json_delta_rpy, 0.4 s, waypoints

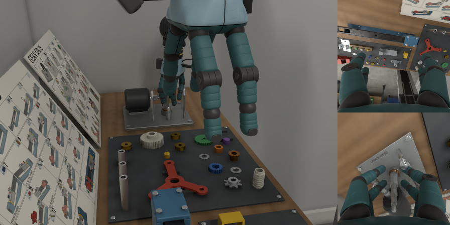R 322 -463 919, 4 -4 -100, 62 78 -1, 31, tips 19 -24 131, 19 23 131, -19 24 131, -19 -24 131. L 489 163 1156, 0 0 -100, 0 -100 0, 112, tips 19 66 131, 19 -66 131, -19 -66 131, -19 66 131. Base. Camera 627 473 1286, -28 -88 -39, -95 31 -2

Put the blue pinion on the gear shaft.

{"right": {"position": {"x": 0.5, "y": 28.6, "z": 66.9}, "rotation": {"roll": 0.4, "pitch": 0.3, "yaw": -10.1}, "grip": 0.37, "thumb": {"thumb_x": 0.0, "thumb_y": -4.6, "thumb_z": -0.1}, "index": {"index_x": 0.0, "index_y": 6.1, "index_z": -0.1}, "middle": {"middle_x": 0.0, "middle_y": 5.7, "middle_z": -0.1}, "ring": {"ring_x": 0.0, "ring_y": -5.6, "ring_z": -0.1}}, "left": {"position": {"x": -0.3, "y": 0.0, "z": 0.1}, "rotation": {"roll": -0.1, "pitch": -0.1, "yaw": 0.0}}, "base": {"forward": 0.1, "left": 0.0, "turn_left": 0.0}}
